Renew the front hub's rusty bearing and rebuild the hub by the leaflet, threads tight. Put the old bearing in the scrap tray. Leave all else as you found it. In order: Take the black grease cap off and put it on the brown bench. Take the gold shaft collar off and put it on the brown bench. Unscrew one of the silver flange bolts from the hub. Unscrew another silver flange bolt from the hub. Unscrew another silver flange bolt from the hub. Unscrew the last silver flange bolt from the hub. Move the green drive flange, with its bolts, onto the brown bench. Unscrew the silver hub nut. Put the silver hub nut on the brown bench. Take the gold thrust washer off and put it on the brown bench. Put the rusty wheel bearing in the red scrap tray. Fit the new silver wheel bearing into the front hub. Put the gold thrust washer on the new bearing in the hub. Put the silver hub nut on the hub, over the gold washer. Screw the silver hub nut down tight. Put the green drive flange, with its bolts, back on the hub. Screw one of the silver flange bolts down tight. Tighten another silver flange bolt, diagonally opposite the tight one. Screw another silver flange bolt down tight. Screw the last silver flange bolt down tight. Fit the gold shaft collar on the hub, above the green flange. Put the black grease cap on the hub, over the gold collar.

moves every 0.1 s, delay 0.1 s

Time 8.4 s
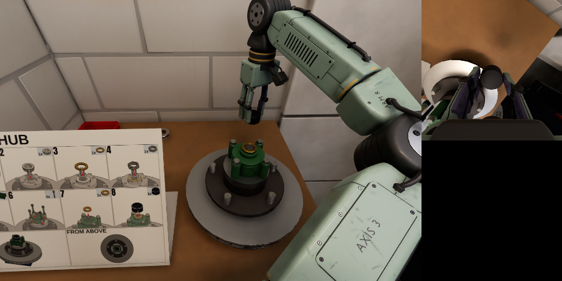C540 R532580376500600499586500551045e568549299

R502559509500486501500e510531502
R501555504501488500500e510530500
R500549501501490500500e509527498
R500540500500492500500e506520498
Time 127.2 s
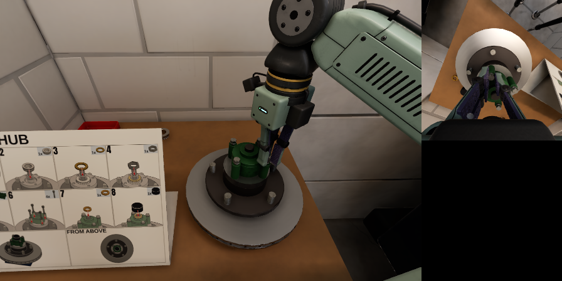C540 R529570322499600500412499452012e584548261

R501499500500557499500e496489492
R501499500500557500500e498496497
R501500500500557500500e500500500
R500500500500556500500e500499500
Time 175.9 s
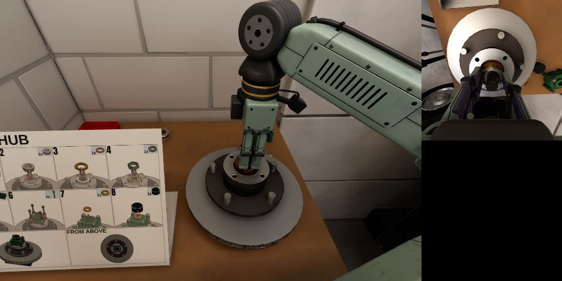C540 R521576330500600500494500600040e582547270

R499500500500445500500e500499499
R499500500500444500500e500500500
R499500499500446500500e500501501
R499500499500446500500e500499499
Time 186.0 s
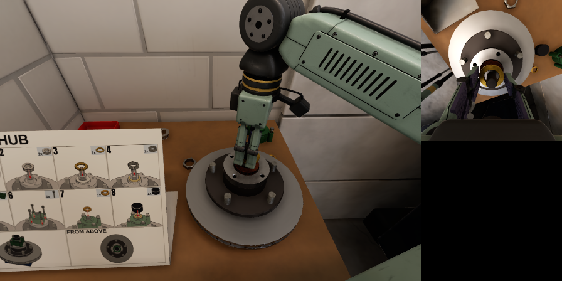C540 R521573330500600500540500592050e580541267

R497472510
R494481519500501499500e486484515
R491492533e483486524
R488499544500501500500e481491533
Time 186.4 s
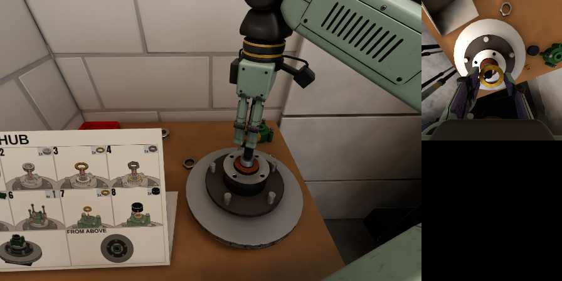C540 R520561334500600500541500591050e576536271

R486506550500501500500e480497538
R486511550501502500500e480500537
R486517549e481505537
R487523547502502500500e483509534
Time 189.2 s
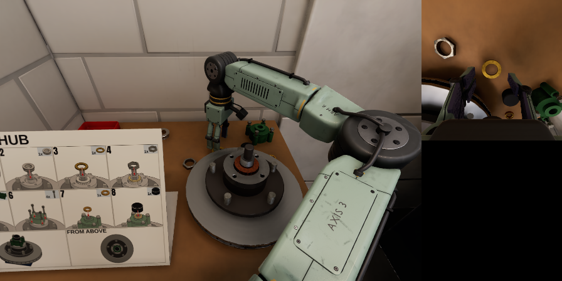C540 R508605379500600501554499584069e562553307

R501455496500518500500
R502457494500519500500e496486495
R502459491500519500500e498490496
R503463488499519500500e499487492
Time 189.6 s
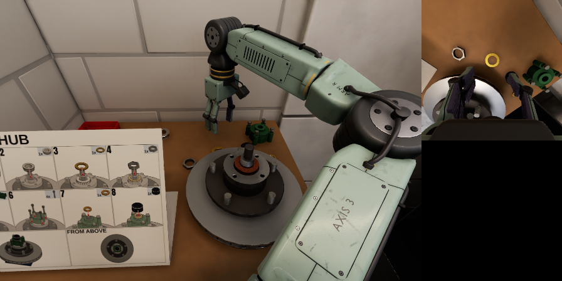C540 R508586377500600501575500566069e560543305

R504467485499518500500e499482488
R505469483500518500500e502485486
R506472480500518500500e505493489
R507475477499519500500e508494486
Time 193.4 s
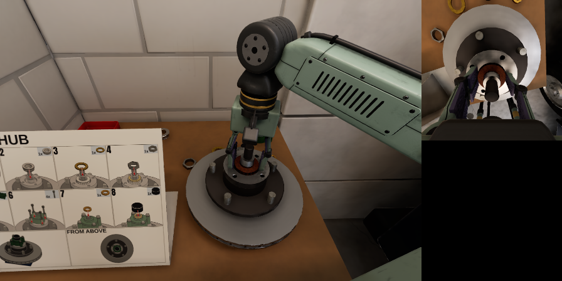C540 R521582330500600500596500471055e582545267

hold
R500498500
R500496500
R500493500
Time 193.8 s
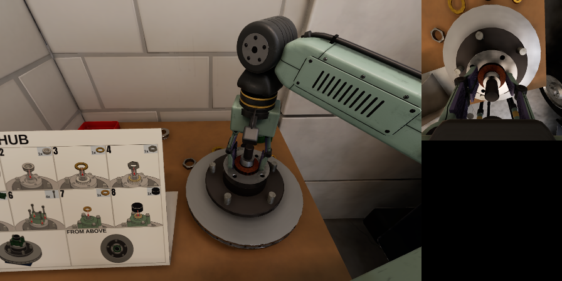C540 R521581330500600500596500471055e582545267

R500491500
hold
R500497499
hold
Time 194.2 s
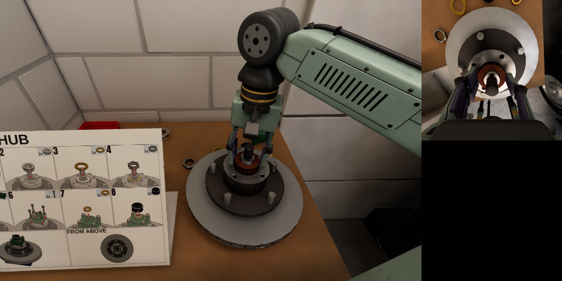C540 R521579330500600500596500471055e581544267

R500499500
R500498500
R500489500
R500480500
R500472500
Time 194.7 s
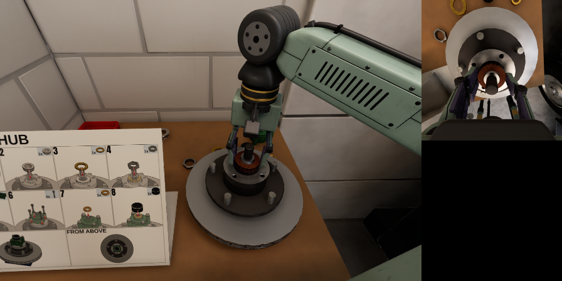C540 R521577329500600500596500471055e581544267

R500469500e492484500
R499469500
R499472501
R497478508500501500500
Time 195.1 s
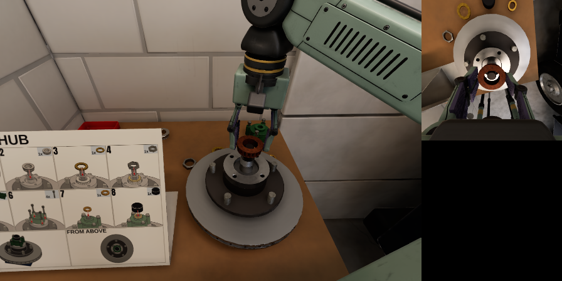C540 R521565329500600500596500471055e578538268

R495485516
R490494530500502500500
R486501542500502500500e481491531
R484507549500502500500e478493536
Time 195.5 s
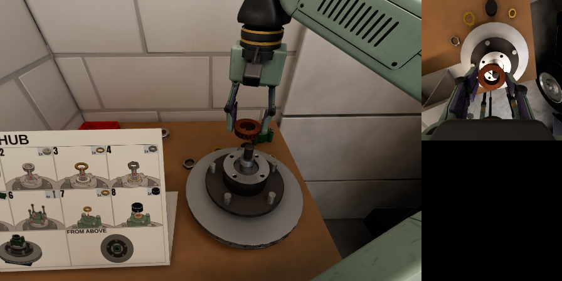C540 R519558336500600500595500470055e574534274

R483510550501502500500e479498537
R483514551502503499500e478502538
R483517550502503499500e478505536
R484519549501503500500e477508536
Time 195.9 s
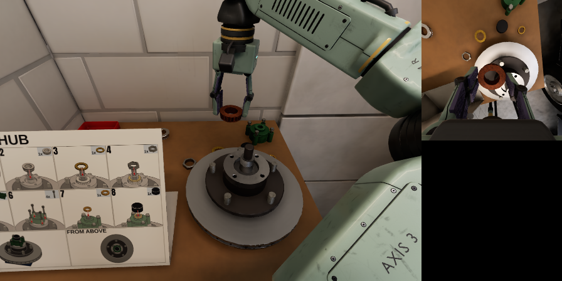C540 R512562357500600499594500466055e564532290

R484520550e475510536
R484523549501502500500e474512535
R484524548502503500500e473514534
R484527547502503500500e472516532
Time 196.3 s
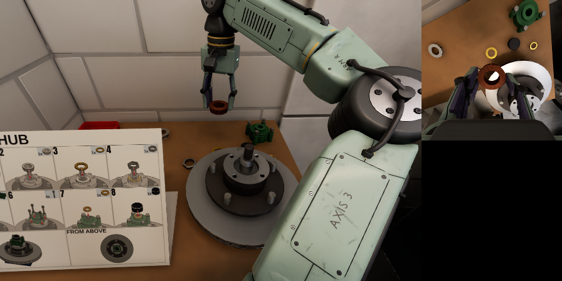C540 R506571378500600499593500463055e553536306

R485528545502502500500e471518530
R486531543501502500500e470520529
R487532539501502500500e471520526
R492521525
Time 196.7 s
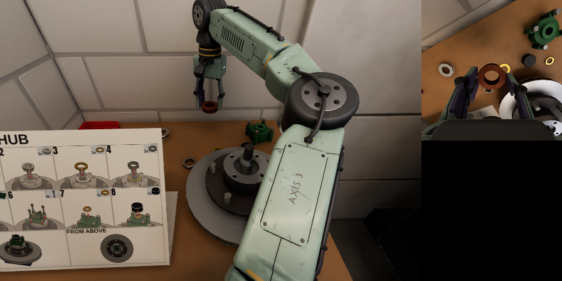C540 R499582397500600499592500460055e540544320

R497509510
hold
hold
hold
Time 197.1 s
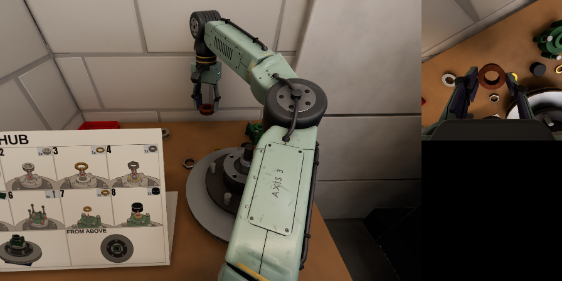C540 R497588403500600500591500459055e536547324

Re497491498
Re495482494
Re493478492
Re492479493
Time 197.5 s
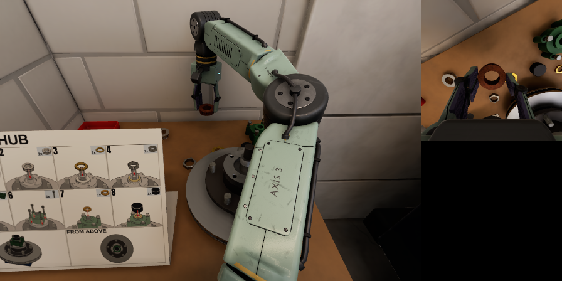C540 R497588403500600500591500459055e535544322

Re491480493
Re491483494
hold
hold
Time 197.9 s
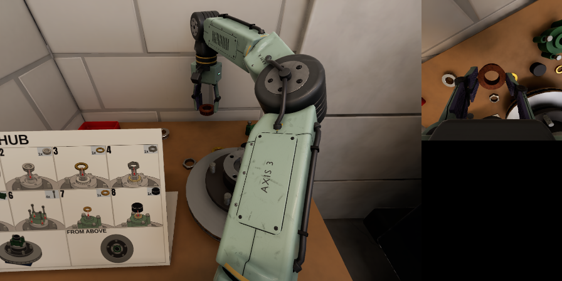C540 R497588403500600500591500459055e531536320

R500499500
hold
hold
R496517512500501500500e496519513
R492534523500502500500e491537523
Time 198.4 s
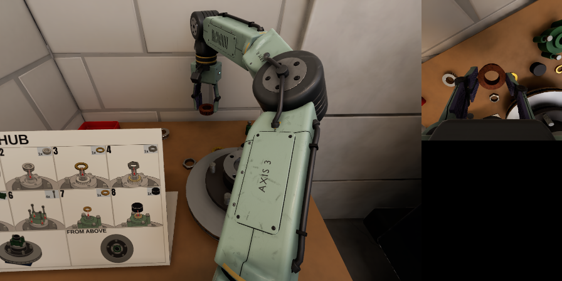C540 R497588403500600500591500459055e531535319

R492541522500503500500e492535521
R496533513
R499517505
hold
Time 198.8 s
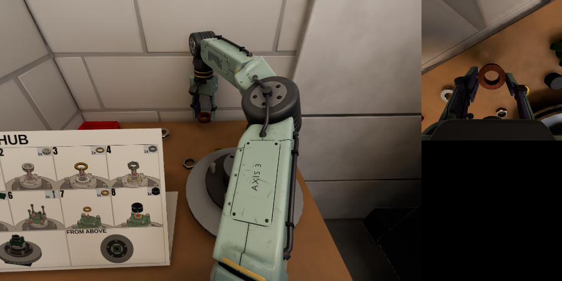C540 R495603411500600500590500456055e528548327

hold
hold
hold
hold
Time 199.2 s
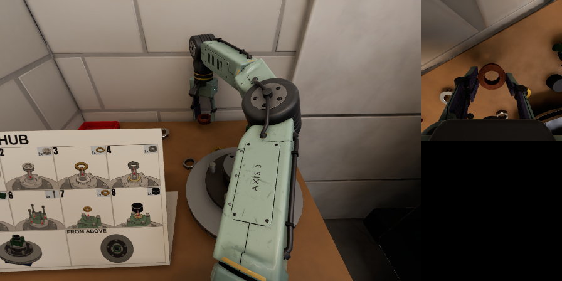C540 R495604411500600500590500456055e529548327

Re497496500
Re493489498
Re491484496
Re489483496
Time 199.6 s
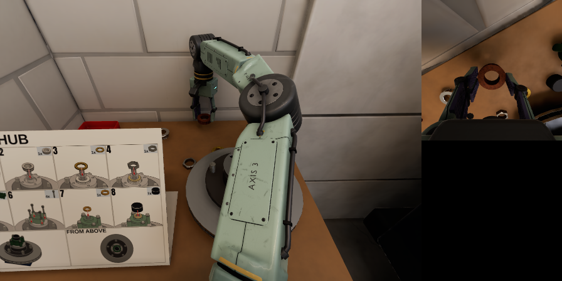C540 R495603411500600500590500456055e527546326

Re488483496
R500499500e487485497
Re486486497
Re487488497
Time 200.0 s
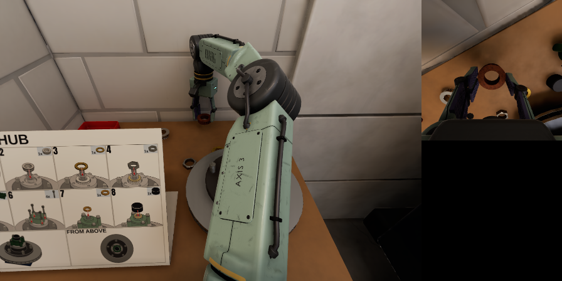C540 R495604411500600500590500456055e523540325

hold
hold
hold
B500500501
B501501508
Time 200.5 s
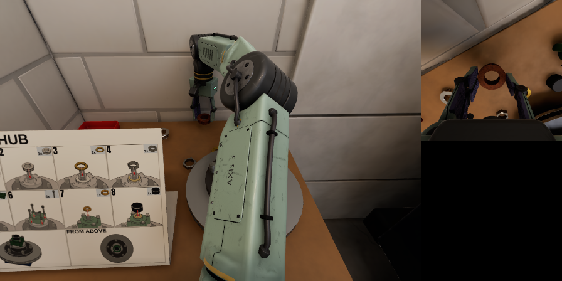C540 R495603411500600500590500456055e519537324

B504502521
B508504537
B511506551
B513507561
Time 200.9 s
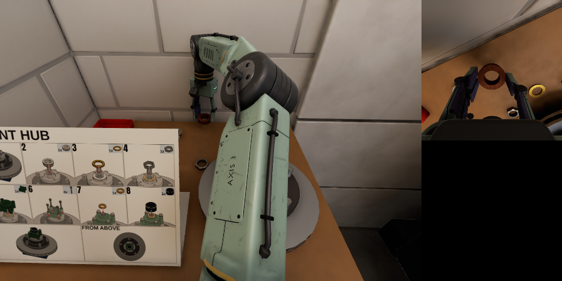C540 R495603411499600500590501456055e522537323

B514508568
B514508571
B514508570
B513507564
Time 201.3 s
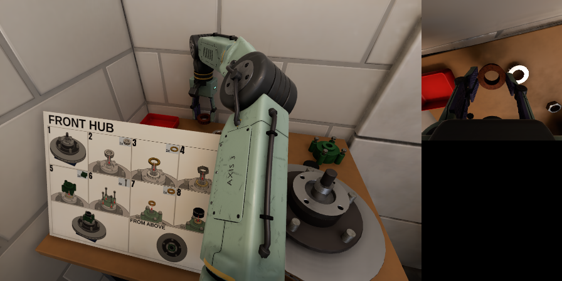C540 R494604411500600500590500456055e523537322

B512506556
B509505543
B506503530
B503502515
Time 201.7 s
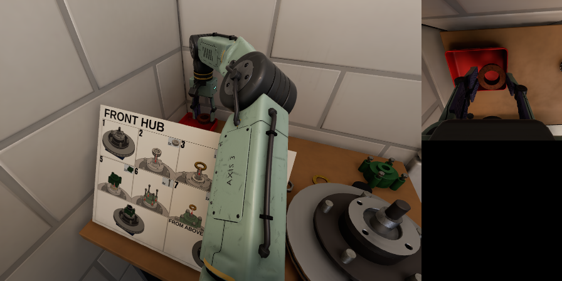C540 R495604411500600500590500456055e521537323

hold
hold
hold
hold
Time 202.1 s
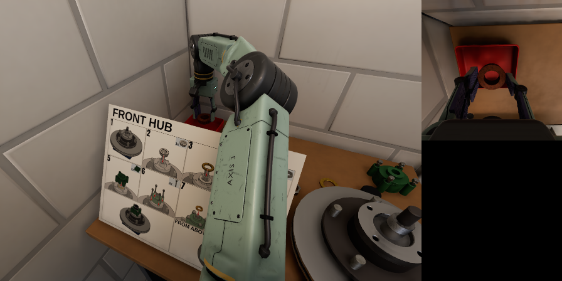C540 R495603411500600500590500456055e519537324

hold
R499513497e508505501
R498525495e513510504
R498520497e511510504
R499506499500500500500e503504502
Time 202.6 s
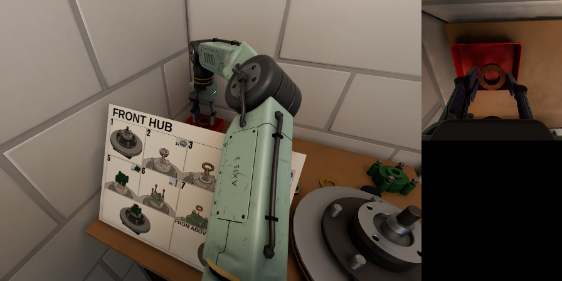C540 R494609410500600500590500456055e522539324

hold
hold
hold
Re495496500
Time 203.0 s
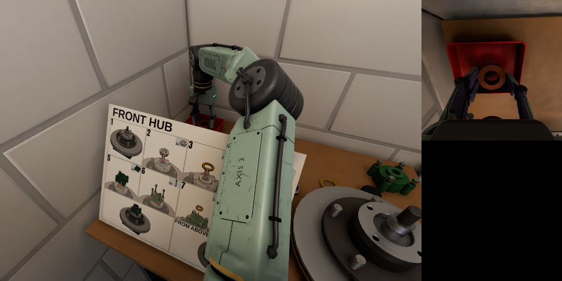C540 R494610410500600500590500456055e523539324

Re491492499
Re489490498
Re490491498
hold
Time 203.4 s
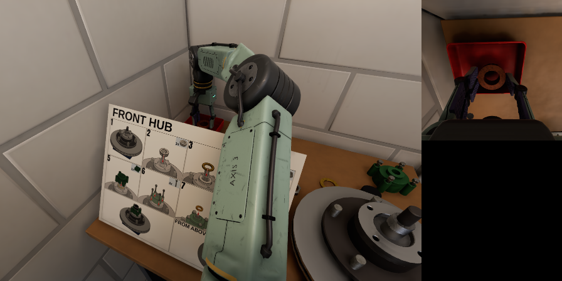C540 R494611410500600500590500456055e520537324

hold
hold
R500508500
R500515500e506509504
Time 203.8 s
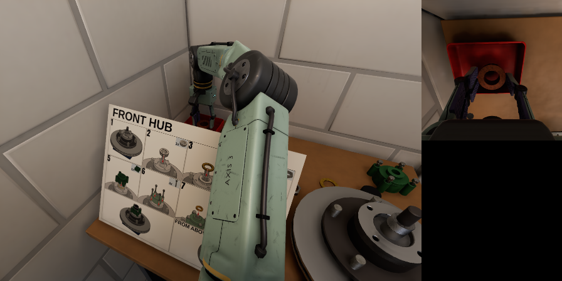C540 R494611410500600500590500456055e519536324

R500512500e507508503
R500504500500500500510
R500501500500500500508
hold
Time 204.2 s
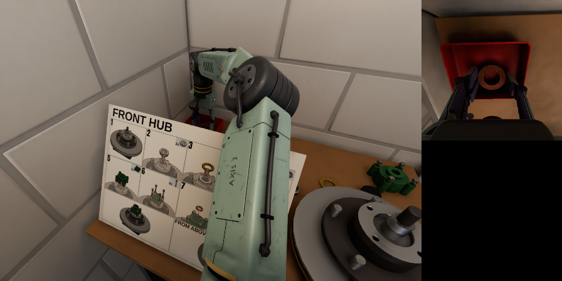C540 R494615410500600500590500456055e521539325

hold
hold
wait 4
R501500501
hold
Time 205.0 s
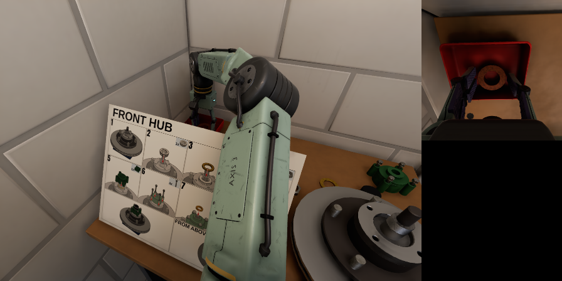C540 R494615410500600500590500456063e521539325

R500500500
hold
hold
Re495496499
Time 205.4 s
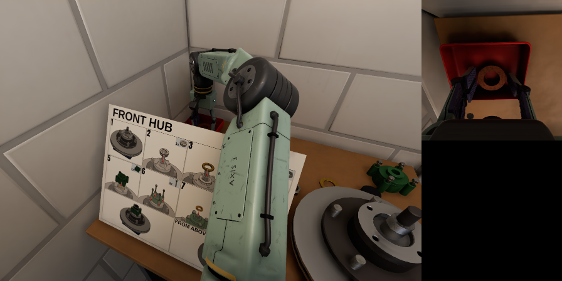C540 R494615410500600500590500456063e521539325

Re491494499
Re490494499
hold
hold
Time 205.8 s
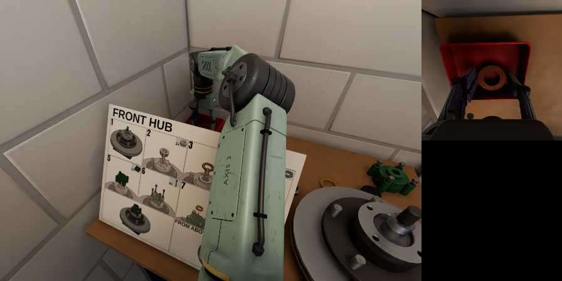C540 R494615410500600500590500456063e518537324

hold
R500482500e504498498
R500467500e508498498
R501471500e507499498
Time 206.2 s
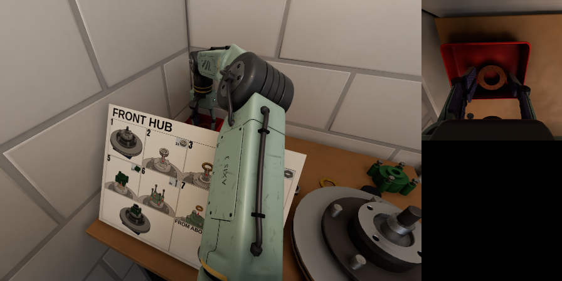C540 R494613410500600500590500456063e518536324

hold
hold
R499501500
hold
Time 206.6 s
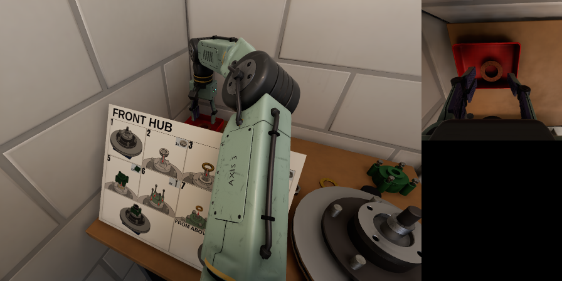C540 R494606410500600500590500456063e520536323

hold
B499500496
B496499485
B493498470
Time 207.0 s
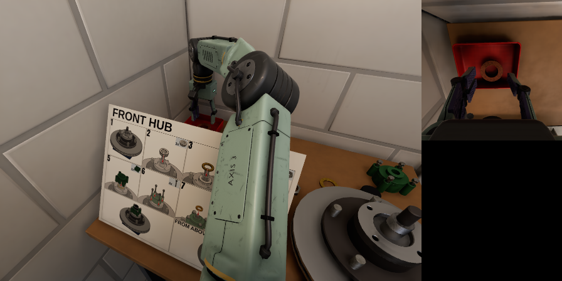C540 R494606410500600500590500456063e520536323

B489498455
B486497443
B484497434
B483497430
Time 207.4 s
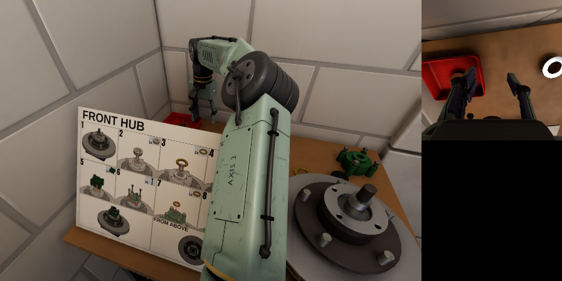C540 R494606410500600500590500456063e520536323

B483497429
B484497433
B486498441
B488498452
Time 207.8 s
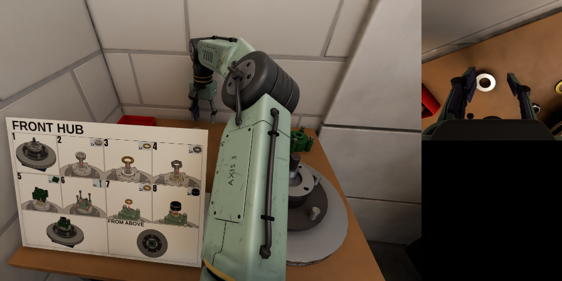C540 R494605410500600500590500456063e520536324

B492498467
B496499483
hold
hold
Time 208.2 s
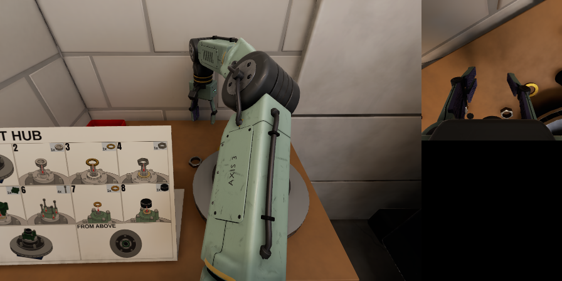C540 R494605410499600500590500456063e520536324

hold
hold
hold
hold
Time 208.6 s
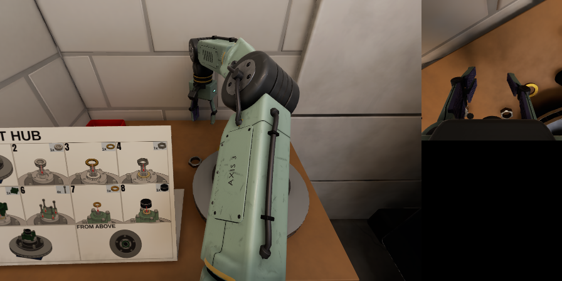C540 R494606410500600500590500456063e520536324

R499500500500500500507
R492499499
R482498497e499504503
R469500495e499509505
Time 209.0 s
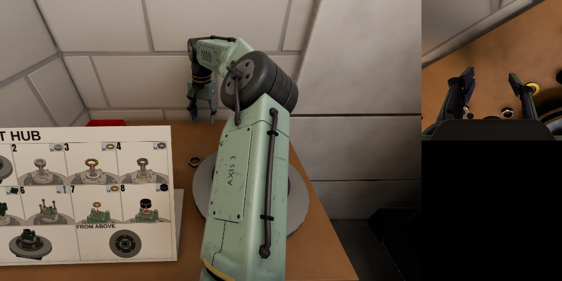C540 R492605410500600500590500456070e519536324

R461503495e497514508
R454506494e492517511
R452507493e490520512
R454508493e488523512
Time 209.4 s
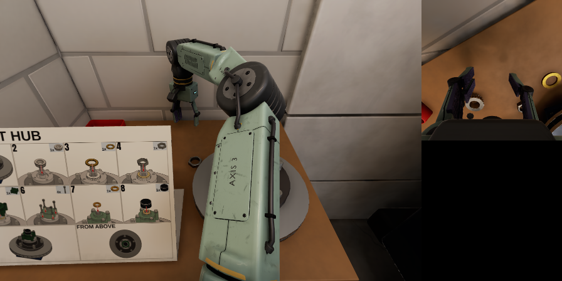C540 R475607407500600500590500456070e518541327

R456508494e485523512
R466509495e486517509
R475509496e488509505
R488506498
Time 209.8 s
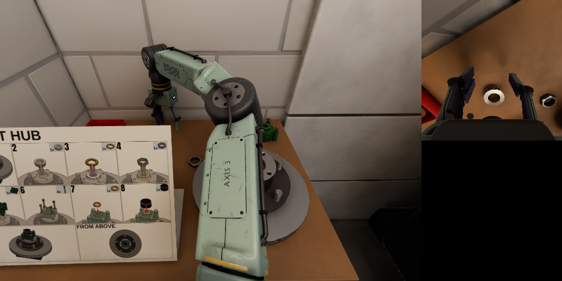C540 R459610405500600500590500456070e512550331

R496502500
hold
hold
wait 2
R499497492
